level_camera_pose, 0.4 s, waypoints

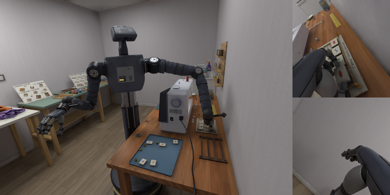R -529 377 674, -5 85 -53, -7 -53 -85, 96, tips 15 -12 123, 21 106 124, 4 106 125, -13 107 122, -28 104 102. L 486 616 1009, 18 98 4, -34 10 -94, 25, tips 17 -20 107, 16 -74 107, 6 -45 63, -10 -43 56, -22 -41 51. Base. Camera 644, -2 30 95, 100 7 0
R368594418495585447493447415096t500500500i500500500m500500500r500500500l500500500 L622654502518598504466510406025t500500500i500500500m500500500r500500500l500500500 B500500500

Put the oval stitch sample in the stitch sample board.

L622656502527596498465508407009t501492498i501508498m500501501r500501500l501501501
